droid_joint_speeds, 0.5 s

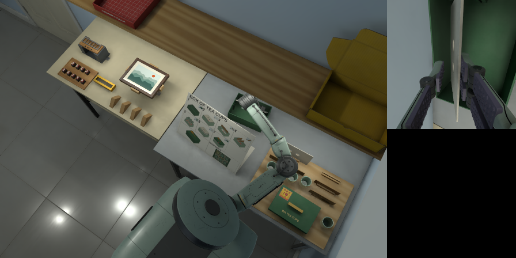R joints 24 103 -86 95 82 -80 -29, 806 246 119, 41 9 -91, -89 -19 -42, 22. Torso joints 609. Base. Camera 39 -130 1763, 25 30 -92, 65 -76 -7

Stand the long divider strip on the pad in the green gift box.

[-0.07, -0.01, 0.02, -0.15, 0.16, -0.13, -0.11, 0.62, 0.000, 0.000, 0.000, 0.000]
